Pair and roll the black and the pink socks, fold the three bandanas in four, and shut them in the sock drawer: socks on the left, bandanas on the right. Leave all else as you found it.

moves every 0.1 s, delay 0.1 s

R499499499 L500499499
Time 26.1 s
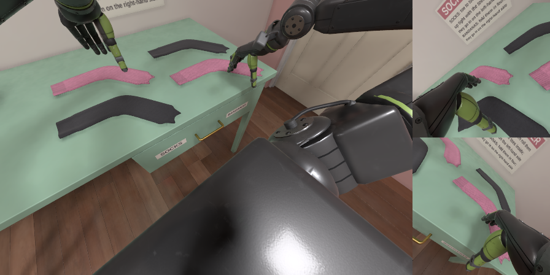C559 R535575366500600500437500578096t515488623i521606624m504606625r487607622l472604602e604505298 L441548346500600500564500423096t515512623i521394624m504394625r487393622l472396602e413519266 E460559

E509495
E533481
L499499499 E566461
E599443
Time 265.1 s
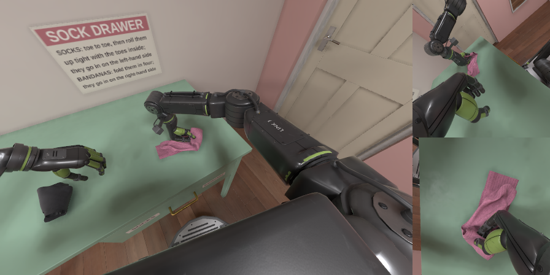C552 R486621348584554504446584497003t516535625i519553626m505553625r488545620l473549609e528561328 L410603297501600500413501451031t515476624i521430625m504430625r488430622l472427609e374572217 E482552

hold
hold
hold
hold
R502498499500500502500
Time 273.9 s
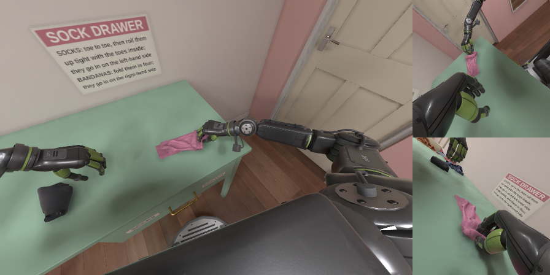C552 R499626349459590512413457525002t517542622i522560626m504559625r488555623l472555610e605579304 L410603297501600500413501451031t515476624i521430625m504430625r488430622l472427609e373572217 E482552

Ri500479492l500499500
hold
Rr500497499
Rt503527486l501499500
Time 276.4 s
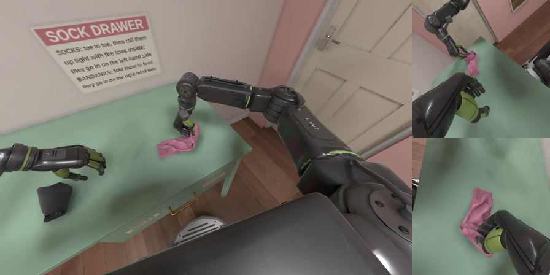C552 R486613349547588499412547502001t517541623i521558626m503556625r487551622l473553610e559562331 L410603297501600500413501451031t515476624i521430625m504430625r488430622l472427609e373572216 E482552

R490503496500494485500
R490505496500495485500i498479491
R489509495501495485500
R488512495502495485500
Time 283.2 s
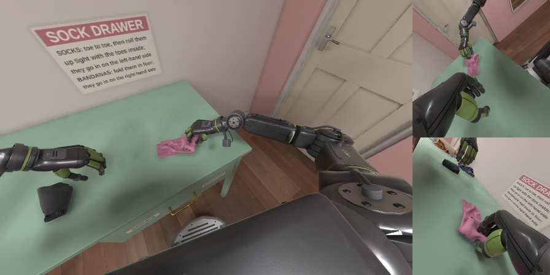C552 R489625348466594505407465514013t516538621i521563624m504566624r488565622l472566610e596583311 L410603297501600500413501451031t515476624i521430625m504430625r488430622l472427609e373572217 E482552

R500501500501500502500t502518492i499487496m500492498r500496500l500497500
R500502500501500502500m501492498r500496500l500496500
R500502500500500502500t502516492i500485495m501492498r500496500l500496500
R499502499t502517492m501492498r500496500
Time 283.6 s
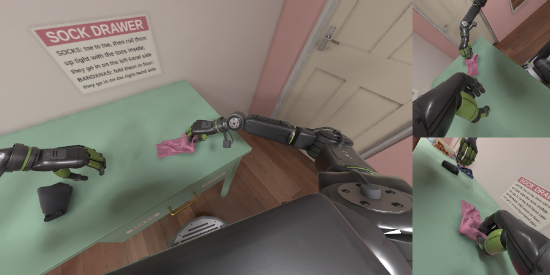C552 R489625348463593506408462514003t517544620i520562624m504562624r487562622l472563610e596583310 L410603297501600500413501451031t515476624i521430625m504430625r488430622l472427609e373572217 E482552

R499502499500500501500t502518492i500484495m500492498l500498500
R499502499500500502500t502519491i499484494m500491497r500497499l500498500
R500503499i499483494r500497499
R500503499500500501500t502520490m500491497r500497499l500498500
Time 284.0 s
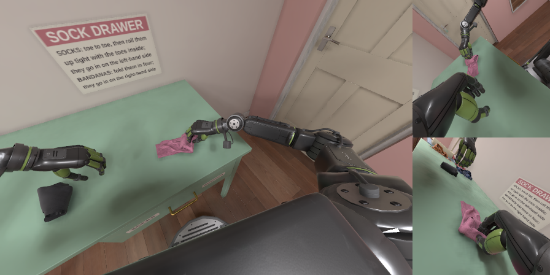C552 R488625348460591506410460514002t517545620i521562625m504561624r487559622l472560610e596584310 L410603297501600500413501451031t515476624i521430625m504430625r488430622l472427609e373572217 E482552

R499503499500501502500
Ri499482493r500497500
R500503499500500501500m501491497l500499500
hold
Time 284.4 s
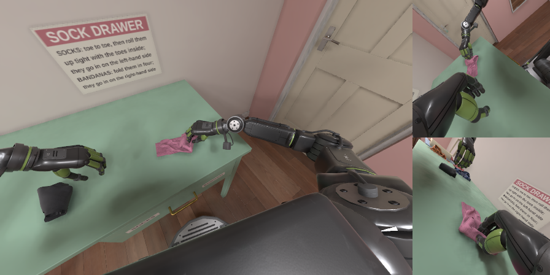C552 R488625348458590507411457514002t517545620i520562625m504560625r487558622l472558610e596585309 L410603297501600500413501451031t515476624i521430625m504430625r488430622l472427609e373572217 E482552

Rt502520490i500481493
R500503499
hold
Rt502521490m500491497r500497499l500499500
hold
Rm501490496
Rt502521489i500480492m501490496
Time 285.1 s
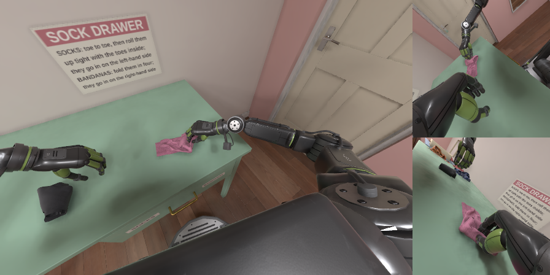C552 R488625348457590507411457514001t517545621i520562626m504560625r487556622l472556610e596586309 L410603297501600500413501451031t515476624i521430625m504430625r488430622l472427609e373572217 E482552

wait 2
R499501499499499496500
R497498499499499493500
R495494500498499489500
R494490500497498485500t502522489e484484520
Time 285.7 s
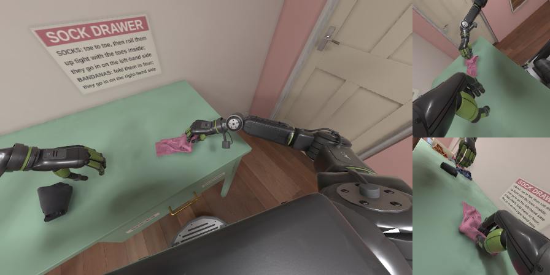C552 R487625348462592507409461514001t517545621i520562626m504560625r487556622l472556610e595584310 L410603297501600500413501451031t515476624i521430625m504430625r488430622l472427609e373572217 E482552

R492488500497498484500l501499500e480483522
R492487500498498484500r501498500
R492487500499497484500i500479492
R492488500499496484500t502523488m501490496
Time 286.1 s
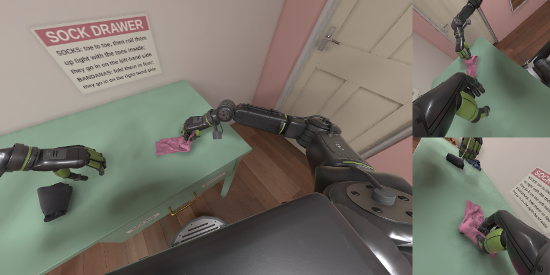C552 R485622348480598502403480513001t517544621i520562626m504559625r487555622l472556610e587578319 L410603297501600500413501451031t515476624i521430625m504430625r488430622l472427609e373572217 E482552

R491490499499496484500r500498499
R490491499499496484500l500499500
R490491500500495484500m500490496
R490492499500495484500
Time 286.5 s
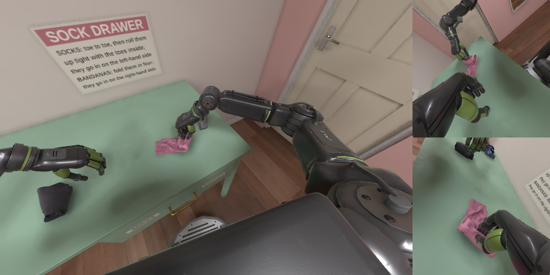C552 R482617348508600499401508507001t519544622i522561626m505558625r487554622l473555610e574572326 L410603297501600500413501451031t515476624i521430625m504430625r488430622l472427609e373572217 E482552

R490493498499495484500t501524487
R489494498500495485500t501525487r500498500
R489497498501495485500i498480492
R489499498501495484500
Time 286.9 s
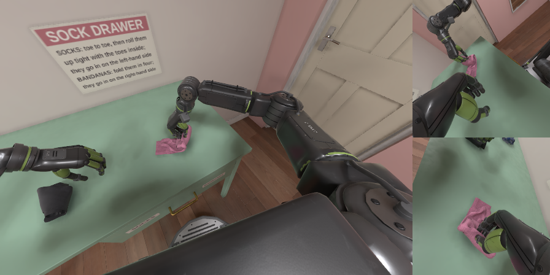C552 R478614348531595500405531499000t519544622i522560626m504558625r487553622l473555610e558565331 L410603297501600500413501451031t515476624i521430625m504430625r488430622l472427609e373572216 E482552

R489500497501495484500
R489501497502495485500i497479492l500499500
R490502497502495485500
R490504497502495485500m500490496
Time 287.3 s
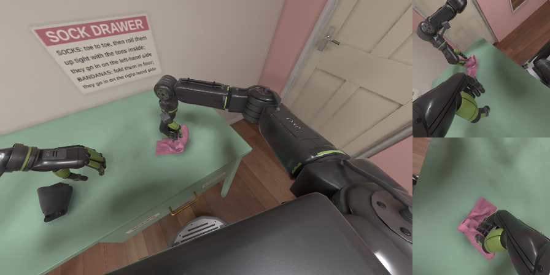C552 R473614347553585504416553493000t519545622i523561626m504557625r487552622l473554610e541561331 L410603297501600500413501451031t515476624i521430625m504430625r488430622l472427609e374572216 E482552

R489507496502495485500
R489510496503495485500r500499500
R489513496503495485500t501524487i498478491
R490514496503496485500
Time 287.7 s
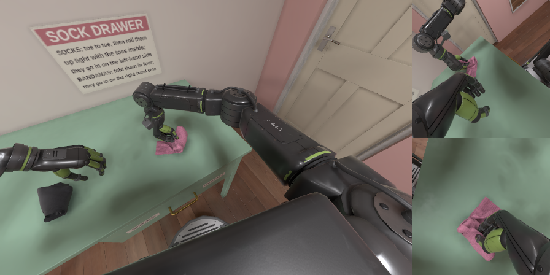C552 R469617346571570511431571489000t518545621i521560626m503556625r487552622l473554610e523559326 L410603297501600500413501451031t515476624i521430625m504430625r488430622l472427609e374572217 E482552

R493511496502497489500l500499500
R496507497502497493500m501492496
hold
R501501499
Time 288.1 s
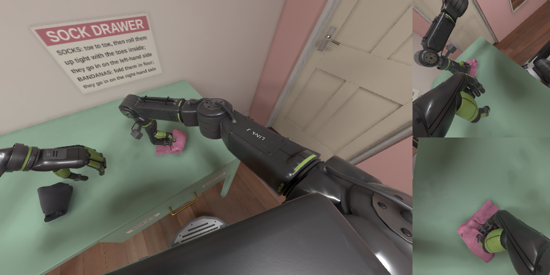C552 R466621345581556516445583488000t517546621i516560626m503555625r487551622l473553610e508561318 L411603297501600500413501451031t515476624i521430625m504430625r488430622l472427609e374572217 E482552

R501500500500500500500
hold
hold
hold
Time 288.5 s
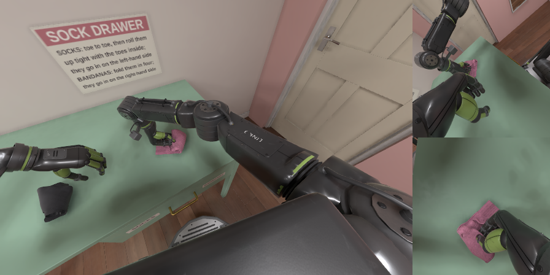C552 R465622345582555517446583488000t517546621i516560626m503554625r487551622l473553610e507561317 L410603297501600500413501451031t515476624i521430625m504430625r488430622l472427609e374572217 E482552

hold
R502499499500500503500
R501499499499500507500t502524488i504479492
R501498499498501511500t501517492i504482493m501495497r500501500l500502500
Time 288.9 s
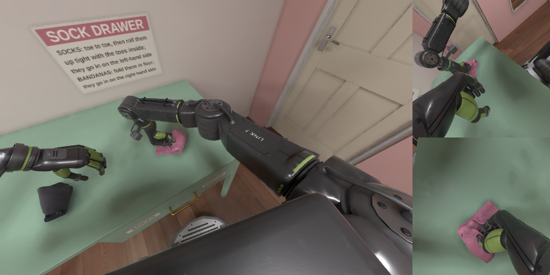C552 R466622345581556517445583488000t517546621i516560626m503554625r487551622l473553610e508561318 L410603297501600500413501451031t515476624i521430625m504430625r488430622l472427609e374572217 E482552

R500498499497501515500t499502500i503490497m501499499r500504500l500505500e527498517
R500498498496500517500t497492503i501496499m500502500r500506500
R501498498496500517500t496489503i501498499m500504500r500507500l500505499
R501497499496501517500t497490502m500505501l500505500
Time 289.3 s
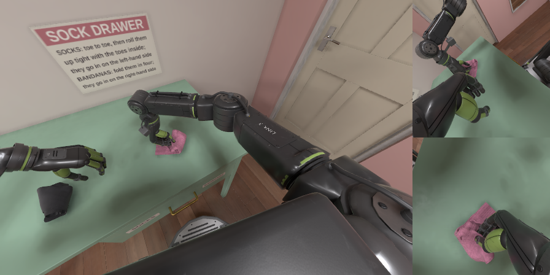C552 R464622345566574514428567484002t517540624i520558626m504556625r487556622l473557610e519561324 L410603297501600500413501451031t515476624i521430625m504430625r488430622l472427609e374572217 E482552

R501497499496501517500t497492501i501503500r500504500l500505500
R501498499496500517500t498494500
R501498500497500517500t499495499i500503500m500502500r500502500l500503500
R500498500497500516500
